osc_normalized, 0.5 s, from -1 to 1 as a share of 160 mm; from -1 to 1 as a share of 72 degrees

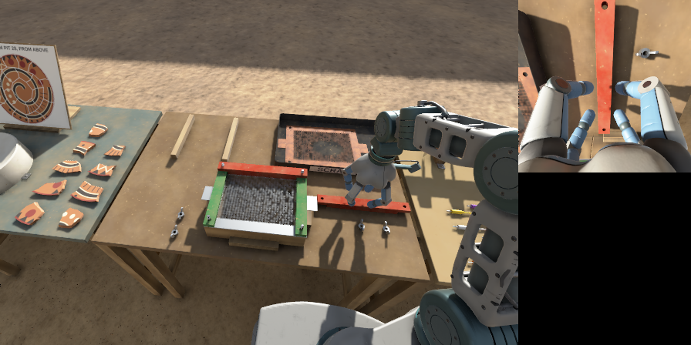R 495 -57 64, 0 0 -100, -74 68 0, 58, tips 0 -39 157, 38 0 158, 0 38 157, -38 0 157. Base. Head 9 50. Camera 16 175 687, 64 10 -77, 16 -99 0

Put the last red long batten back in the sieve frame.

[0.002, 0.000, -0.245, 0.000, 0.000, 0.000, 0.28, 0.000, -0.018, 0.006, 0.031, 0.000, 0.006, 0.000, 0.031, 0.006, -0.031, 0.000, 0.006, 0.000, 0.000, 0.000, 0.000, 0.000]
